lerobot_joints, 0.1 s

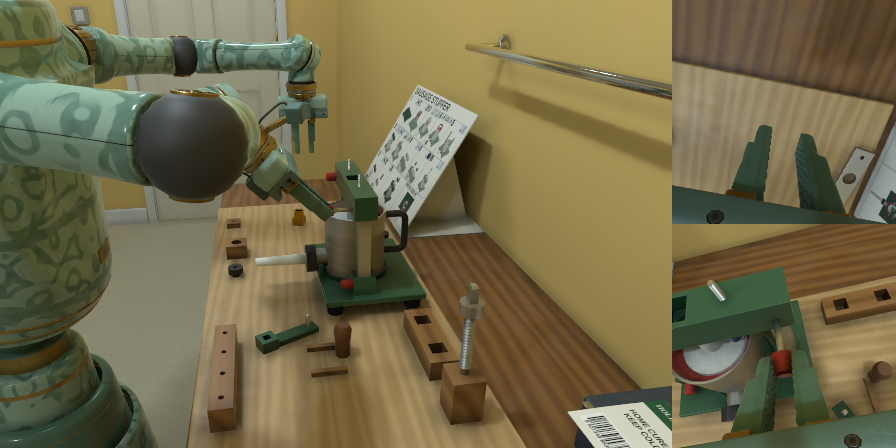R joints 95 30 -97 126 73 -110 -46, 504 -86 192, 71 1 -71, 1 -100 0, 15. L joints 87 61 -78 88 120 -111 -29, 524 399 159, 1 0 -100, 100 -3 1, 22. Torso joints 295. Base. Camera 412 -822 485, 14 91 -39, 99 -15 -1
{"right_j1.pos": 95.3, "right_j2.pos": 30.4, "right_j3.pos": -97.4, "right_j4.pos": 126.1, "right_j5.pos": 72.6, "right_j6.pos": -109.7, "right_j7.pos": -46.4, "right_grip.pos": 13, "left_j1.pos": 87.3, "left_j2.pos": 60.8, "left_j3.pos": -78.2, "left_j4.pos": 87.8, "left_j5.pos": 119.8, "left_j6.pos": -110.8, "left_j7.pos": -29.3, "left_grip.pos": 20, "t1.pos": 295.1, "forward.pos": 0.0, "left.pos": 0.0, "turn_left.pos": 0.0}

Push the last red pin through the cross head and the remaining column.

{"right_j1.pos": 95.0, "right_j2.pos": 30.3, "right_j3.pos": -97.1, "right_j4.pos": 124.4, "right_j5.pos": 71.7, "right_j6.pos": -108.1, "right_j7.pos": -48.3, "right_grip.pos": 8, "left_j1.pos": 87.3, "left_j2.pos": 60.7, "left_j3.pos": -78.2, "left_j4.pos": 87.8, "left_j5.pos": 119.8, "left_j6.pos": -110.8, "left_j7.pos": -29.4, "left_grip.pos": 20, "t1.pos": 295.1, "forward.pos": -0.1, "left.pos": 0.0, "turn_left.pos": 0.0}
